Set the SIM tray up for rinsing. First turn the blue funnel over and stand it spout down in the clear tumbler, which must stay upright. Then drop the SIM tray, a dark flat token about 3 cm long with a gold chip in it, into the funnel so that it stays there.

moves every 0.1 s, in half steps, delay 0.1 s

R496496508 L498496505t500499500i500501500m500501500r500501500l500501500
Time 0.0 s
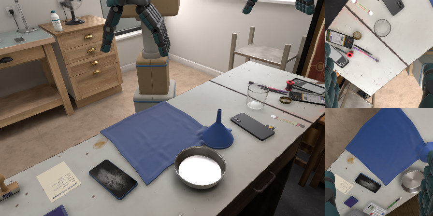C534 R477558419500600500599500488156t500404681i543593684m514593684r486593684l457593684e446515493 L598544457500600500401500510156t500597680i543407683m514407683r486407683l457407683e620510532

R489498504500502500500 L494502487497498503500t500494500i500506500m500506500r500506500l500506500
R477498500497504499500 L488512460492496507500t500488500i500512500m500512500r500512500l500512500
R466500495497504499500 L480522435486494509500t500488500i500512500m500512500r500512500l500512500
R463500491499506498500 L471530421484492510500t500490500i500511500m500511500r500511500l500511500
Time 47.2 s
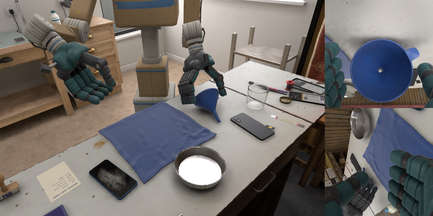C534 R448591414570567475437574523036t500468680i543530683m514530683r486530683l457530683e401567512 L540627449516585449593504536135t500583680i543422683m514422683r486422683l457422683e537598561

L500502500500500500500t500493502i500503501m500503501r500503501l500503501
Lt500498500i500500501m500500501r500500501l500500501
Li500499500m500499500r500499500l500499500
hold
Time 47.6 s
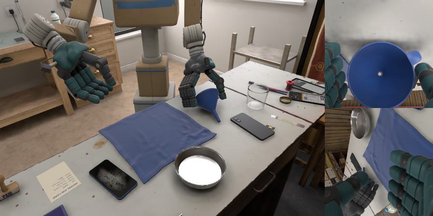C534 R448591414570567475437574523036t500468680i543530683m514530683r486530683l457530683e401567512 L540627448516585449593504536130t500579681i543423684m514423684r486423684l457423684e538598561

hold
L501496504t500496500i500504500m500504500r500504500l500504500
Lt500490500i500510500m500510500r500510500l500510500
Lt500489500i500512500m500512500r500512500l500512500
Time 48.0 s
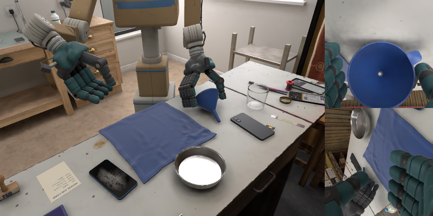C534 R448591414570567475437574523036t500468680i543530683m514530683r486530683l457530683e401567512 L541627448516585449593504536125t500577681i543426684m514426684r486426684l457426684e538598561

Lt500489500i500511500m500511500r500511500l500511500
Lt500499500i500499500m500499500r500499500l500499500
Lt500496500i500501500m500501500r500501500l500501500
L499496503t500493500i500502500m500502500r500502500l500502500
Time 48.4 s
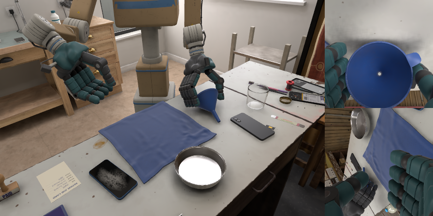C534 R448591414570567475437574523036t500468680i543530683m514530683r486530683l457530683e401567512 L541627448516585449593504536111t500570681i543433684m514433684r486433684l457433684e538598561

Lt500492500i500504500m500504500r500504500l500504500
Li500504500m500504500r500504500l500504500
Lt500493500i500504500m500505500r500504500l500504500
L501496502i500505500r500505500l500505500
L501494502t500493500m500505500
hold
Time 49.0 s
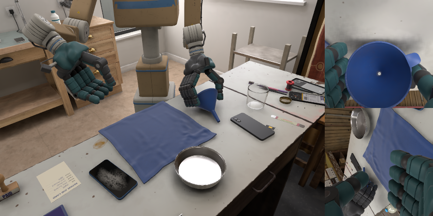C534 R448591414570567475437574523036t500468680i543530683m514530683r486530683l457530683e401567512 L541627448516585449593504536104t500566680i543436683m514436683r486436683l457436683e538598561

hold
L505480502503496508500
L515452501506486517500
L523432499508480525500
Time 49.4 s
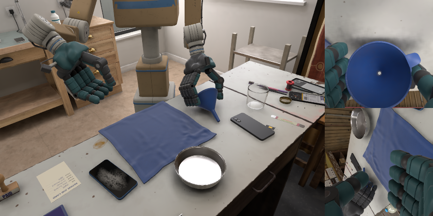C534 R448591414570567475437574523036t500468680i543530683m514530683r486530683l457530683e401567512 L541624448514586451592507538103t500566680i543437683m514437683r486437683l457437683e544598557

L527424497510478528500
L527424499510478528500
L526424502510478528500
L526424502512478530500
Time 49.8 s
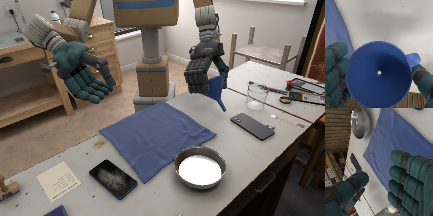C534 R448591414570567475437574523036t500468680i543530683m514530683r486530683l457530683e401567512 L547607448502591458579524556103t500566680i543437683m514437683r486437683l457437683e569590543

L528424501512478530500
L530428500512476528500
L532434500513476527500
L534440501513478527500
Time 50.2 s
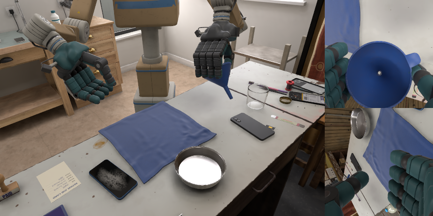C534 R448591414570567475437574523036t500468680i543530683m514530683r486530683l457530683e401567512 L552594448491593464565533569103t500566680i543437683m514437683r486437683l457437683e595571535

L536444500513478527500
L539450502515476526500
L542454500515476526500
L544462500517476526500
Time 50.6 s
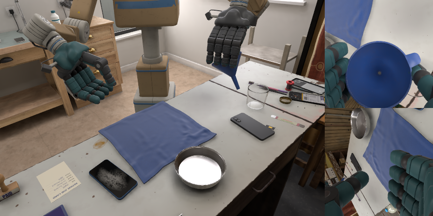C534 R448591414570567475437574523036t500468680i543530683m514530683r486530683l457530683e401567512 L560584448478594472545535582103t500566680i543437683m514437683r486437683l457437683e612550535

L546468499517476524500
L549474500517478524500
L549480502518478521500
L551486502520478521500
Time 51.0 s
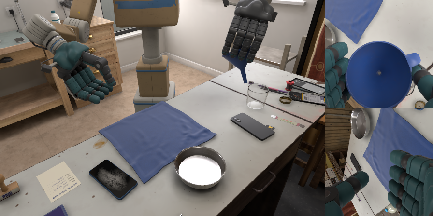C534 R448591414570567475437574523036t500468680i543530683m514530683r486530683l457530683e401567512 L571578447465591480523529593103t500566680i543437683m514437683r486437683l457437683e618537538

L553492501522478520500
L553494501522478520500
L553494501522478520500
L554496503519478519500
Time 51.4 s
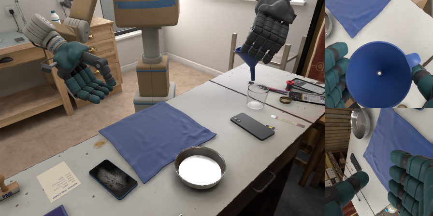C534 R448591414570567475437574523036t500468680i543530683m514530683r486530683l457530683e400567512 L582577446453587488503515599103t500566680i543437683m514437683r486437683l457437683e619535536

L552502503521478518500
L541520503518482515500
L522546503510490509500
L508548504
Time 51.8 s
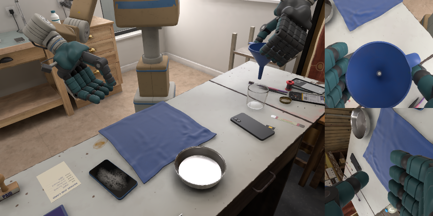C534 R448591414570567475437574523036t500468680i543530683m514530683r486530683l457530683e400567512 L593580446442581492487501599103t500566680i543437683m514437683r486437683l457437683e617538534

L499524504
hold
hold
hold
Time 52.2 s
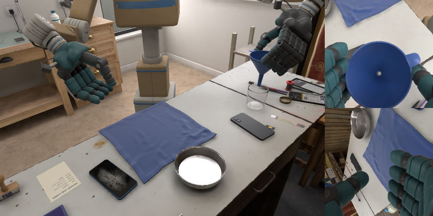C534 R448591414570567475437574523036t500468680i543530683m514530683r486530683l457530683e400567512 L593585446442581492487500599103t500566680i543437683m514437683r486437683l457437683e616540534

L500520513493498498500
L499548522486498496500
L500562525484500497500
L501564521487500498500
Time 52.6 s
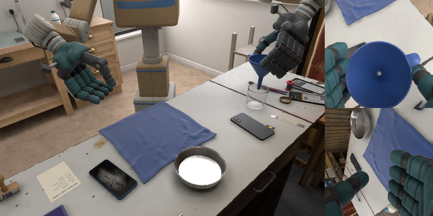C534 R448591414570567475437574523036t500468680i543530683m514530683r486530683l457530683e400567512 L593593449444582487487507599103t500566680i543437683m514437683r486437683l457437683e618542542

L498560513
L498550505
L496536501
L497526503
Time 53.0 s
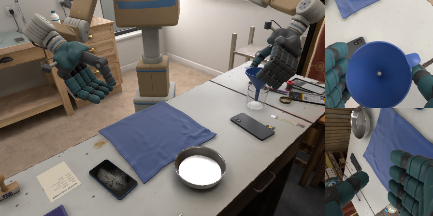C534 R448591414570567475437574523036t500468680i543530683m514530683r486530683l457530683e400567512 L594606450444581484487511599103t500566680i543437683m514437683r486437683l457437683e616548544

L498512505
hold
L499498504499500498500
hold
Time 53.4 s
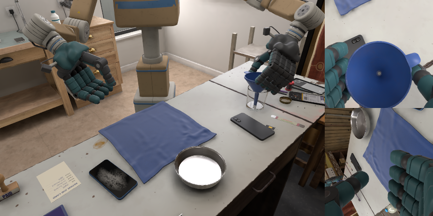C534 R448591415570567475437574523036t500468680i543530683m514530683r486530683l457530683e400567512 L593609450444581483487511599103t500565680i543437683m514437683r486437683l457437683e615549544

L499498504t500496500i500502500m500502500r500502500l500502500
Lt500499500i500501500m500501500r500501500l500501500
Lt500501500i500499500m500499500r500499500l500499500
Lt500501500i500499500m500499500r500499500l500499500
Lt500502500i500498500m500498500r500498500l500498500
Lt500503500i500498500m500498500r500498500l500498500
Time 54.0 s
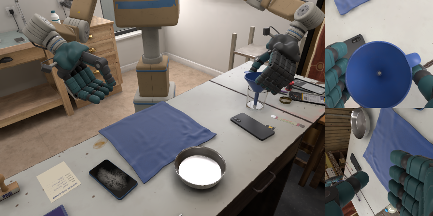C534 R448591414570567475437574523036t500468680i543530683m514530683r486530683l457530683e400567512 L594609450444581483487511599106t500567680i543435683m514435683r486435683l457435683e615549544

Lt500507500i500495500m500494500r500495500l500495500
Lt500512500i500490500m500488500r500490500l500490500
Lt500514500i500488500m500487500r500488500l500488500
Lt500513500i500489500m500486500r500489500l500489500
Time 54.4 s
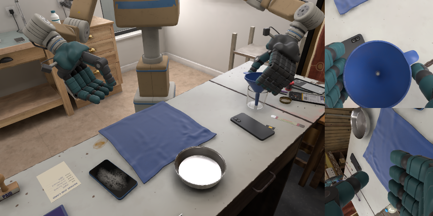C534 R448591414570567475437574523036t500468680i543530683m514530683r486530683l457530683e400567512 L594609450444581484487511599121t500574680i543427683m514427683r486427683l457427683e615549544

Li500492500m500492500r500492500l500492500
L499494503i500496500r500496500l500496500
Lt500503500
hold
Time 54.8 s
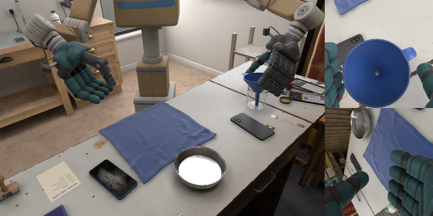C534 R448591414570567475437574523036t500468680i543530683m514530683r486530683l457530683e400567512 L594609450444581484487511599142t500586680i543418683m514418683r486418683l457418683e615549544

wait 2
L518468509t500493500i500506500m500506500r500506500l500506500
L535440511499498498500t500488500i500512500m500512500r500512500l500512500
L537432502502488493500t500487500i500512500m500512500r500512500l500512500
L525442487504478488500t500488500i500512500m500512500r500512500l500512500
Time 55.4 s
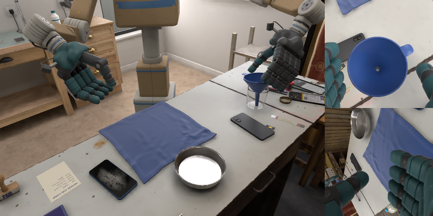C534 R448591414570567475437574523036t500468680i543530683m514530683r486530683l457530683e400567512 L600599451447583482483511598123t500577680i543427683m514427683r486427683l457427683e619541546

L511460471507472483500t500488500i500512500m500512500r500512500l500512500
L497478461506470481500t500488500i500512500m500512500r500512500l500512500
L490486457506470481500t500488500i500512500m500512500r500512500l500512500
L490484457506470479500t500488500i500512500m500512500r500512500l500512500
